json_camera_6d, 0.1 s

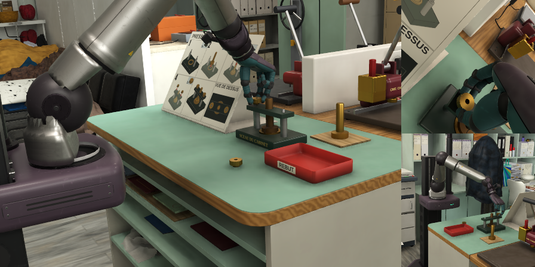R 148 -94 1332, 6 97 25, 77 -20 61, 21, tips 16 29 124, 24 65 125, 6 65 125, -10 40 60, -21 40 55. Camera 382, -7 -96 -27
{"arm": {"position": [0.148, -0.094, 1.332], "rotation": [-0.641, -0.154, 0.752, 0.765, -0.202, 0.611], "gripper": 0.021, "thumb": [0.016, 0.029, 0.124], "index": [0.024, 0.065, 0.125], "middle": [0.006, 0.065, 0.125], "ring": [-0.010, 0.040, 0.060], "little": [-0.021, 0.040, 0.055]}}

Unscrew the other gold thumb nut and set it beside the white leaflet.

{"arm": {"position": [0.150, -0.096, 1.332], "rotation": [-0.946, -0.025, 0.322, 0.316, -0.269, 0.910], "gripper": 0.006, "thumb": [0.017, 0.055, 0.114], "index": [0.022, 0.054, 0.122], "middle": [0.006, 0.053, 0.120], "ring": [-0.010, 0.040, 0.058], "little": [-0.021, 0.040, 0.053]}}
